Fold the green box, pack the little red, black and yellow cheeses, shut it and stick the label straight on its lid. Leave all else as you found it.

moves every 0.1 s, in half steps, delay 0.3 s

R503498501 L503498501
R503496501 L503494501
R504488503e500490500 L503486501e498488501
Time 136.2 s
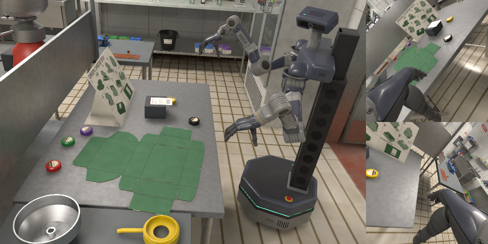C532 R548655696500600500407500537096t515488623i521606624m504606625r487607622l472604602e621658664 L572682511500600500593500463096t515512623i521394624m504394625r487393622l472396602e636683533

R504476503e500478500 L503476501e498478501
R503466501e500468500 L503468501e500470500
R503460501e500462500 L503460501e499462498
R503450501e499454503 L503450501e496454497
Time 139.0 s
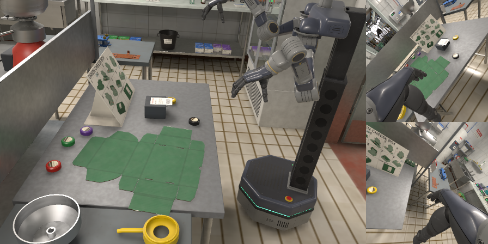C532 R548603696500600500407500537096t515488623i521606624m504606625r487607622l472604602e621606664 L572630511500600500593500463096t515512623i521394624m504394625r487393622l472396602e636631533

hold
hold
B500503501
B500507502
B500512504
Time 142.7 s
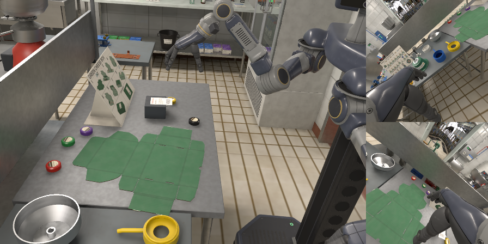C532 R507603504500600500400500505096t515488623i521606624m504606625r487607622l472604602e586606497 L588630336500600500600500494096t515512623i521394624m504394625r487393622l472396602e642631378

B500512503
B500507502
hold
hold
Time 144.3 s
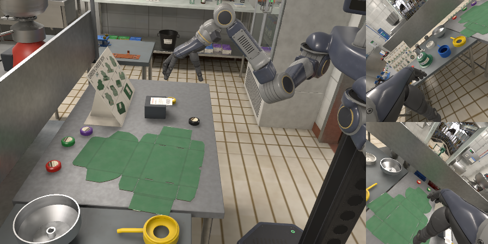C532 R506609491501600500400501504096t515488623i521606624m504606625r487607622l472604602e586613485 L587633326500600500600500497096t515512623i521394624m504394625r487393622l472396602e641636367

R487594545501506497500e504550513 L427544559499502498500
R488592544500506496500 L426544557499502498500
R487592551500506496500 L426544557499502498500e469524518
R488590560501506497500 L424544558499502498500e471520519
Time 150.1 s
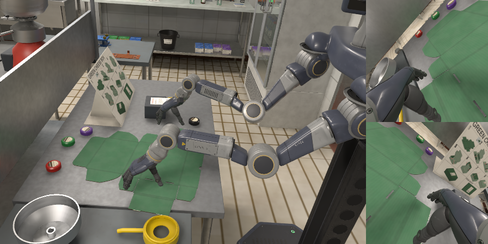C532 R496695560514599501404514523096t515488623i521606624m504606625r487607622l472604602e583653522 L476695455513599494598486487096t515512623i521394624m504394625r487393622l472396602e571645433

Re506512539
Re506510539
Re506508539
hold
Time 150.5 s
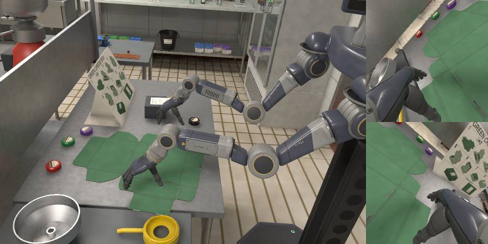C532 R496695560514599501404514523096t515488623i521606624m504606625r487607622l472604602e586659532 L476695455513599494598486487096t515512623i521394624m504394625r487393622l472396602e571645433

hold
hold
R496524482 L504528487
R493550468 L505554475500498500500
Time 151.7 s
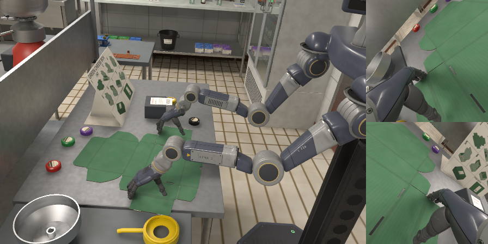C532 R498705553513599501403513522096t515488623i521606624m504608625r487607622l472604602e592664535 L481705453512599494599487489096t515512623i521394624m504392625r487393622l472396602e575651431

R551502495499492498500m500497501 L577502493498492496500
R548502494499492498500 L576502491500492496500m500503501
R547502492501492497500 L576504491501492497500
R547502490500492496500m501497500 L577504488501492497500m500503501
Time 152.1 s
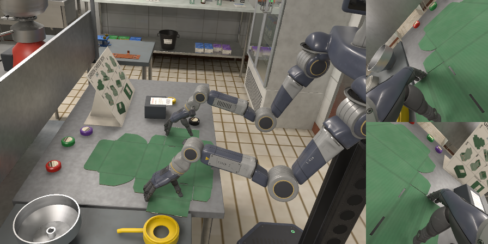C532 R508705552513599502402512517096t515488623i521606624m504608625r487607622l472604602e600669535 L497705451512599495599488494096t515512623i521394624m504392625r487393622l472396602e589663428

R548502485498492496500 L574504483500492496500
R547502479499492498500i501499500 L569504477500494496500i501501500m500504500
R546502472 L563504470498496496500m499504500
R547502465499496498500m500498501 L559504466498496496500
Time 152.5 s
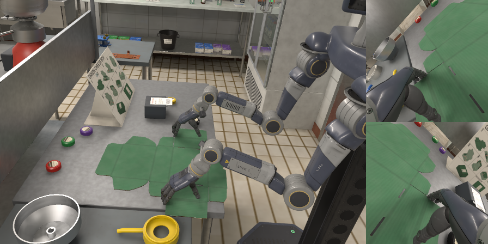C532 R518705550513599503401513511096t515488623i521606624m504607625r487607622l472604602e609673535 L513705449512599496599488500096t515512623i521394624m504392625r487393622l472396602e603672427

R547502461 L555502462500498496500
R546502462 L549502460i500501501
R541502466 L541502466
R534502474 L533502477m500502501
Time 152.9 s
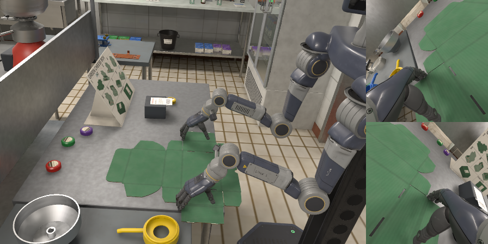C532 R529705543512599503401512508096t515488623i521605624m504606625r487607622l472604602e621677535 L527705442512599496599488503096t515512623i522395624m504394625r487393622l472396602e619677429

R521502487 L521502487
L511504495i499500500m500501501
Ri500499500
Ri500498500
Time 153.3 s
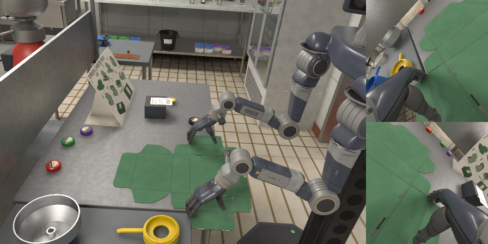C532 R535705538512599503401512508096t515488623i521605624m504606626r487607622l472604602e627678536 L533705437512599497599488503096t515512623i522395624m504395625r487393622l472396602e624678430

R503498501t500504501i499491503m500495500r500496500l500497502 L504500500
R496474509496504497500t500511501i499483502m500488500r500488500l500491505 L507478510499500498500
R485450519492508497500t500512501r500488500 L513458527501502502500
R472454521483516497500t500513500i500491499m500489500r500488500l501491504 L526464556502506508500i500499500m500499500
R464474518478524496500t500505501i500504500m500499500r500494500 L537486582501510511500
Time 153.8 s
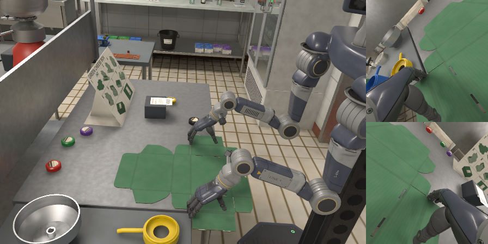C532 R535705538513599502401513508096t515490624i521601625m504603626r488604622l472603603e626678536 L534705437513599496599487503096t515512623i521395624m504394626r487393622l472396602e625678430

R460486518476526496500t500516500i500497500m500495499r500495500l500495502 L540496594502510513500m500498499
R459488516474526497500t500503500i500500499m500499500l500497501 L540498594503510514500
R461488515474528497500t500514499i500491499m500496499 L541498591504512513500
R460488513475528499500t500495499i500501499m500498500 L541498591504512512500
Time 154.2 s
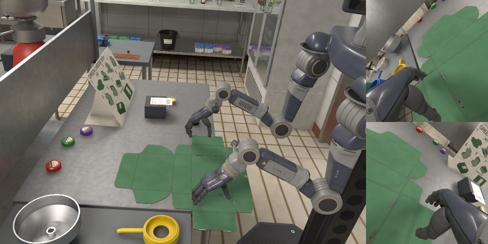C532 R528697541515598487403517520074t515503625i521591626m504593626r488591622l473593608e614675534 L539699450506600496600494498096t515512623i521395625m504394626r487393622l472396602e632678432

R461488515475526499500t500495500i500501500m500498500 L539498592502510513500
R461488515474526497500 L538502589503510514500
R462490513476526496500 L530520563502508521500
R463492512475526495500 L521538534501504529500
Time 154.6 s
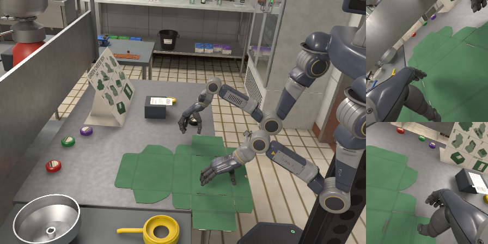C532 R520695543513594468409524533059t515513624i521585625m504589625r488589622l472590609e606672534 L547699469497600498599502490096t515512623i521395625m504393625r487393622l472396602e638678432

R467494505476526492500 L513538513502502530500
R470496499477524489500 L509526504503502528500e568484506
R473500496476522487500 L506514499502502517500e541490506
R475504495475522486500 L502506499501500506500e514496502
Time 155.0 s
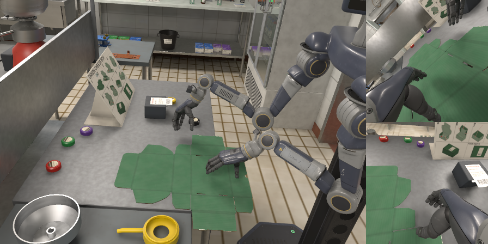C532 R509692546507583445419537546068t515505625i521588625m504588625r488589622l472590609e595666534 L552704483478598500597521485096t515512623i521395625m504393625r487393622l472396602e651676431

R476506492474522484500
R478506491475520481500
R479506490475518481500 Lt501498501
R479506488476520483500 L501500497
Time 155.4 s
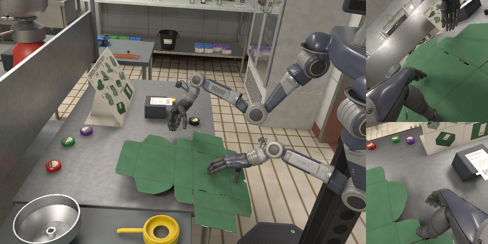C532 R503692544504571429433554550068t515505625i521588625m504588625r488589622l472590609e587660535 L553706484468595501594532484096t515513623i521395625m504393625r487393622l472396602e657675432

R480506487476520483500
R483506488476518483500
R490504494486512489500 Lt501498501
hold
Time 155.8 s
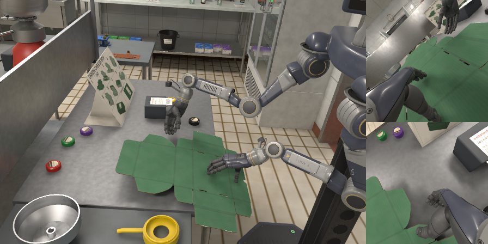C532 R498693541501555416449572547068t515505625i521588625m504588625r488589622l472590609e580654538 L553706484468595501594531485096t515513623i521395625m504393625r487393622l472396602e657675432

hold
R502498499 Lt500497501
R501500493
R497504468
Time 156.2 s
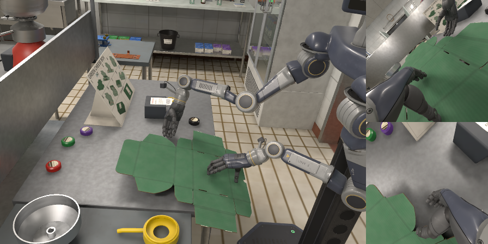C532 R495694540499547412457580543068t515505625i521588625m504588625r488589622l472590609e578652539 L553706484469595501594531485096t515513623i521395625m504393625r487393622l472396602e657675432

R494508438
R495506431
R496502439 Lt501497501
R496500444
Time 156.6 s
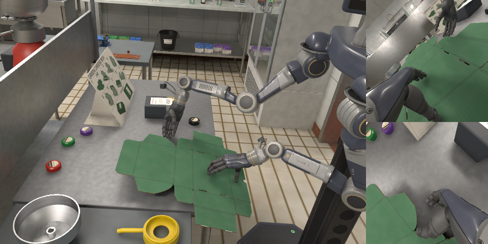C532 R495694537499547412457579543068t515505625i521588625m504588625r488589622l472590609e579652538 L553706484469595501594531485096t515513623i521395625m504393625r487393622l472396602e657675432

R496498448 L500500500500500500500
R500498469 L502502499499498489500t500497501
R502498490 L504502498500498478500
L502500499499500471500
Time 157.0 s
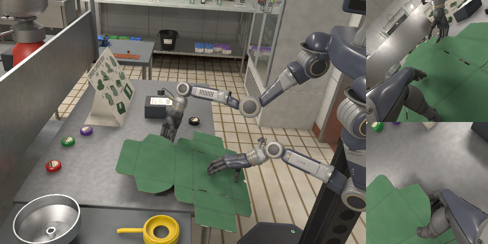C532 R494695523499547412457579543068t515505625i521588625m504588625r488589622l472590609e581653531 L553706484469595501594531485096t516513623i521395625m504393625r487393622l472396602e657675432

L498500501500502469500t499500500
L496502500501500470500t499502499
R502498499 L497504499500500473500
Ri501500500 L500508500498500479500t500502499m501501501
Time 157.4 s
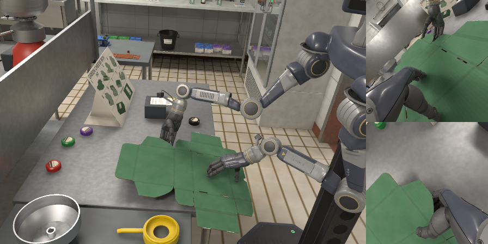C532 R493695519499547412457579543068t515505625i521588625m504588625r488589622l472590609e581654529 L553707483483598500597517485096t516510624i521395625m504393625r487393622l472396602e649677432

L500512500499500485500
L503514501499500489500m501502502
Ri501498501
L504516500m501502502
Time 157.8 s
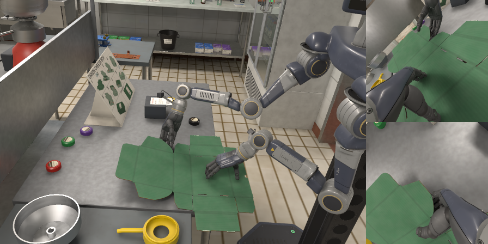C532 R493696519499547412457580543068t515505625i521589625m504588625r488589622l472590609e581654529 L553707483500600500599500485096t515511623i521395625m503392624r487393622l472396602e637678432

hold
Ri500497500
Lm502501502
hold
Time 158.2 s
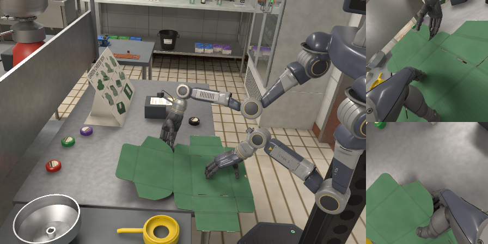C532 R494695519499547412457580543069t515505625i521589626m504588625r488589622l472590609e581653529 L552706483502600500599498485096t515512623i521395625m503394625r487393622l472396602e635678431

hold
Lm502501502
hold
R499474494498494501500
R498442487497490504500
R508430489499486512500
R529438495503482523500i500497500
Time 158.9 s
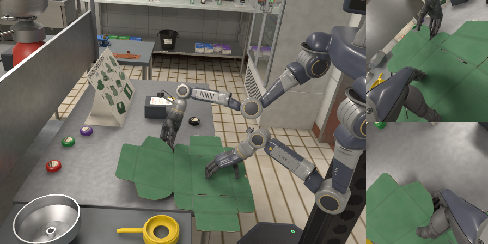C532 R494695519499547412457580543068t515505625i521588625m504588625r488589622l472590609e581653529 L552706483501600500599499486096t515512623i521395625m504394625r487393622l472396602e635678432

R540448500505482529500i500496500
R543456501504482530500m500498500r500498500 Lm503504501
R546464502504482530500m500497500
R548468503504480530500
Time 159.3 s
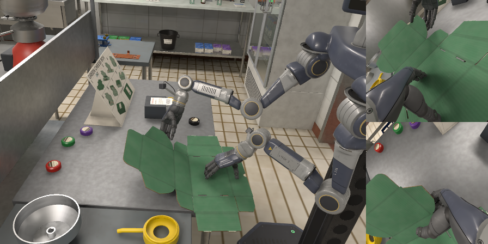C532 R496683517504547412446575538069t515505625i521589625m504590625r487590622l472590609e582654527 L552706483501600500599499486096t515512623i521395625m503392625r487393622l472396602e635678432

R553470503503480528500m500497500r500497500 Lm503506502
R558476504504480527500
R559482506504480527500r501496500
R558484504503480528500 Lm503506502
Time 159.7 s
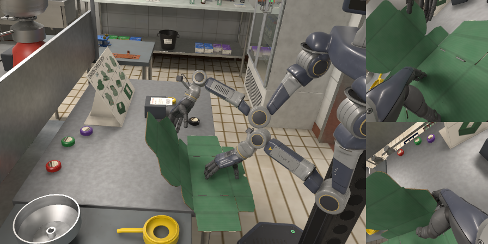C532 R506675518504551414426559532068t515505625i521588625m504589625r487590622l472590609e591662526 L552706483502600500599498486096t515512623i521395625m503391625r487393622l472396602e635678432

R558488504503480528500i500499500m500497500
R560494504504480527500 Lm502505502
R567502504507482528500i500500501
R573510504510484529500i500501500
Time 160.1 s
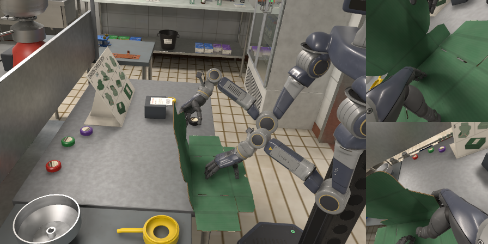C532 R520670520505556417409538520067t515505625i521586625m504588625r488589622l472590609e604670527 L552706483502600500599498486096t515512623i521395625m505394625r487393622l472396602e635678432

R578518504512486528500i500502500m501498500
R578526504512486528500m501499500 Lm501503502
R574534505512486528500
R570540505512488528500r499498500 Lm500503502
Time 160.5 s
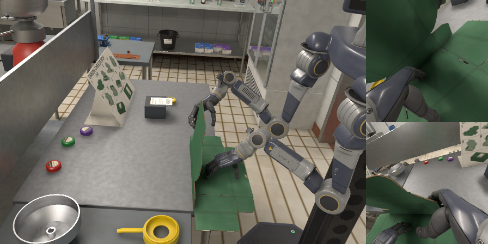C532 R535671521503562422402516509067t515505625i521587626m504587625r488588622l472590609e623677532 L552706483501600500599499486096t515512623i521395625m505395625r487393622l472396602e635678431

R523518502507494510500
R458482496503504487500
R418466492500510473500m499501500
R409468492498510470500e349476444 Lm501504502
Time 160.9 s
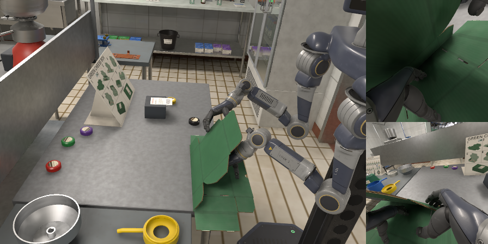C532 R549678522497569427400496501068t515505625i521588625m505587625r488588622l472590609e643678539 L552706483501600500599499485096t515512623i521395625m505394625r487393622l472396602e635678431

R414476494498512470500
R421488495498512470500m500501500r500499500
R420500497499512471500r501500500
R418510501499510476500 Lm500501501
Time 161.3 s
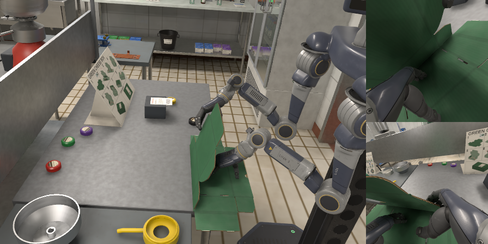C532 R533672520505568427401514506068t515505625i521588625m504587625r487587622l472590609e613674528 L552706483501600500599499485096t515512623i521395625m504395626r487393622l472396602e635678431

R418524505499506485500r500501500
R421540513500504496500
R436546532
R454542555r500501500 Lm500501501
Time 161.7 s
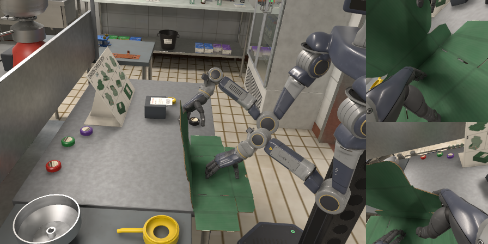C532 R515673520513566426407534513068t515505625i521588625m504588625r488587622l472590609e594664526 L552706484501600500599499485096t515512623i521395625m504395626r487393622l472396602e635678432

R487536563499502494500
R526532561498502483500 Lm500501501
R552528550499504476500 Lm500500501
R564524539499504471500
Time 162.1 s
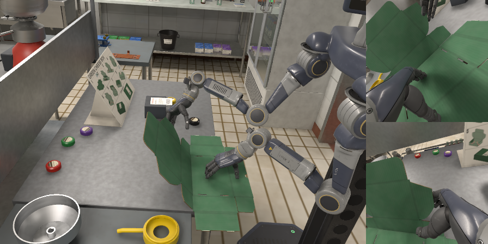C532 R503682528514565425408536514068t515505625i521588625m504588625r487588622l472590609e587660532 L552706484501600500599499485096t515512623i521395625m504394625r487393622l472396602e635678432

R547516523498502479500 Lm501500501
R520506508
hold
hold
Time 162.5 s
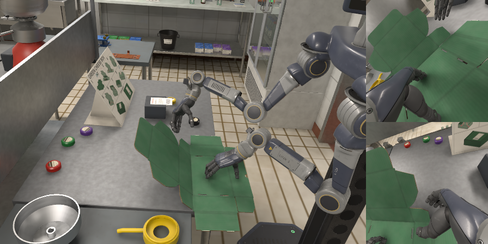C532 R514687539524560424416553515068t515505625i521588625m504588625r488589622l472590609e589662536 L552706484502600500599498485096t515512623i521395625m504394625r487393622l472396602e635678432

hold
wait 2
R499500498499500498500
hold
hold
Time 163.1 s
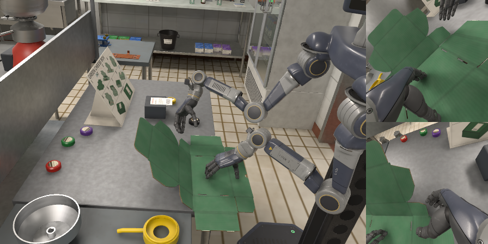C532 R515688539525560424417554515068t515505625i521588625m504588625r488589622l472590609e589662536 L552706484502600500599498485096t515512623i521395625m504394625r487393622l472396602e635678431

R504518469t500491500i500509500m500509500r500509500l500508497 Lm500500502
R511534441t500483499i500513500m500518500r500518500l500512495
R525530443i500516499r500516500l500511495
R539516462500500500500t500491498m500510500l500508496
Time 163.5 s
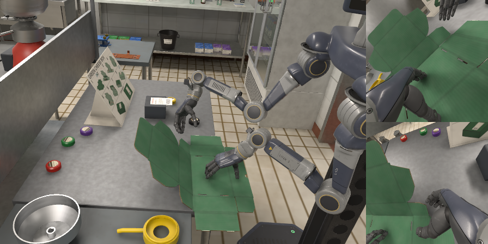C532 R515688538525559424418555515068t515505625i521588626m504588625r488589622l472590609e588661536 L552706484502600500599498485096t515512623i521395625m504394625r487393622l472396602e635678431

R550502488m500503500r500503500 Lm501499501
R560490504i500501500
R564484502
R561484492
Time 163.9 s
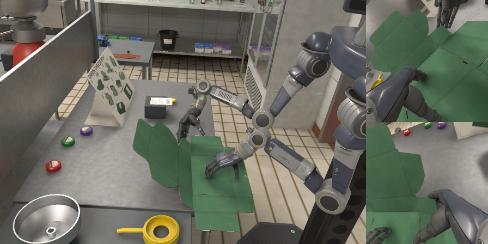C532 R523693528525560424417554516096t515489623i521607624m504607625r487606622l472604603e599668531 L552706484501600500599499485096t515512623i521395625m504394626r487393622l472396602e635678432

R553484476i499498501
R542484459e542514486
R529488445i499497501
R513496437
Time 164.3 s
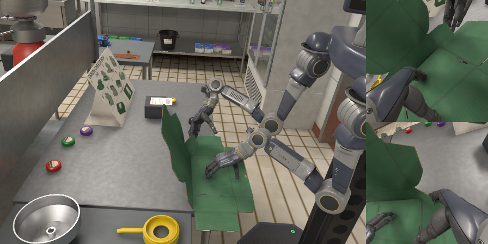C532 R535690528525560424417554516096t515488623i521608623m504607626r487607622l472604602e607672530 L552706484501600500599499485096t515512623i521395625m504394626r487393622l472396602e635678432

R496504437i500497501
R483508444i501497501
R486506467
R496502496
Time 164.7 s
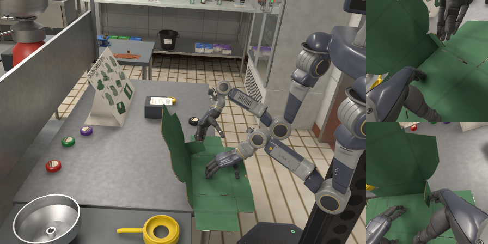C532 R539689514525560424417554516096t515488623i520606624m504607626r487607622l472604602e616675528 L552706484501600500599499485096t515512623i521395625m504394625r487393622l472396602e635678431

R503492537
R506480571
R502466575i500501499 Lm500499500
R500454558i500502500
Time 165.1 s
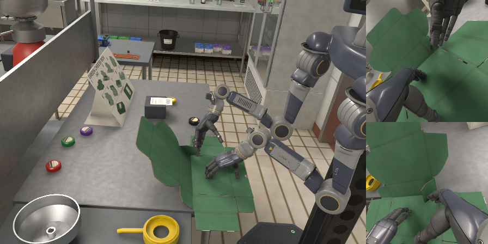C532 R538689511525560424418555515096t515488623i521604625m504607626r487607622l472604602e616675527 L552706483501600500599499485096t515512623i521395625m504394626r487393622l472396602e635678432

R513438530
R526428503
R520452495e492498506
R507484496
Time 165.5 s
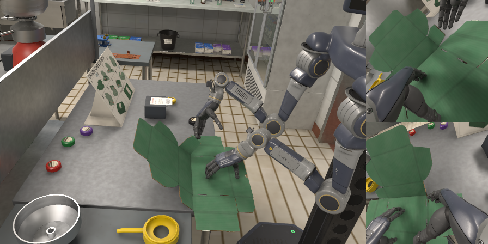C532 R539678525525559424418554515096t515488623i521606624m504607626r487607622l472604602e607672529 L552706484502600500599498485096t515512623i521395625m504394625r487393622l472396602e635678431

Lm501499502
hold
hold
hold
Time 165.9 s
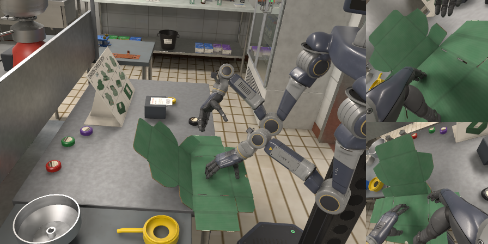C532 R542672525525560424418554515096t515488623i521606624m504607626r487607622l472604602e606671530 L552706484502600500599498485096t515512623i521395625m504393624r487393622l472396602e635678431

hold
Lm500499501
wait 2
R494508483507500514500t500511502i500490502m500494500r500494500l500496502
R488518468514498529500t500517502i500484502m500488500r500488500l500491505
R487520462518496531500t500516501i500485501l500490505
R486520462518496531500t500511500i500490500m500489500r500489500l500489504
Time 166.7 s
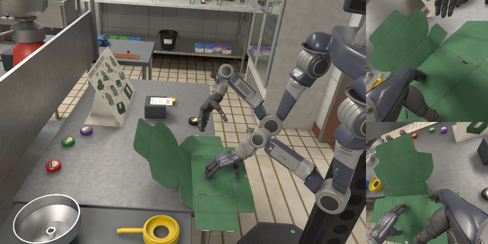C532 R541673524523562425415550516096t515490623i521604625m504606626r487606622l472603603e608672529 L552706484502600500599498485096t515512623i521395625m504394625r487393622l472396602e635678431

R486520462516496532500t500510500i500491500m500488500r500489500l500490503
R486522462514496533500t500506500i500490500m500488500r500489500l500492501
R486522462517496534500t500506500i500491500m500488500r500489500l500495500
R487522464517498534500i500497500m500495500r500495500l500496500
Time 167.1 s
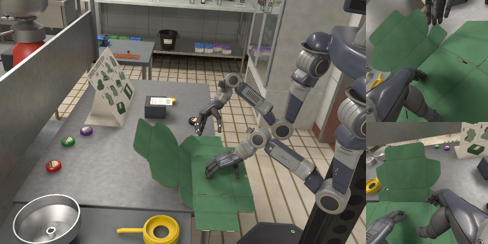C532 R537678515508575435405526518066t515508625i521587626m504591626r487591622l473589609e621676530 L552706484502600500599498485096t515512623i521395625m504393625r487393622l472396602e635678431

R487522464516498532500t500503500i500498500m500495500r500495500l500496500
R486526462516496532500t500503500r500497500
R485536465515496530500i500497499l500498500 Lm501499501
R488550472513498527500t501510499i500493499m500497499 L504514498
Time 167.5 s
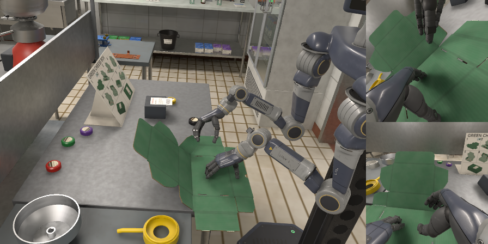C532 R534683508490583445401499517052t515513625i521579626m504580626r488581622l472582609e634678536 L553706484502600500599498485096t515512623i521395625m504393625r487393622l472396602e635678431

R494564483506500517500t500501500i500500499m500499500 L508496498500500496500
R499570494501500506500i500502500 L513478498501500502500
R500560500 L521468496504498516500m500501500
R503548501 L534472492505496529500m499501499
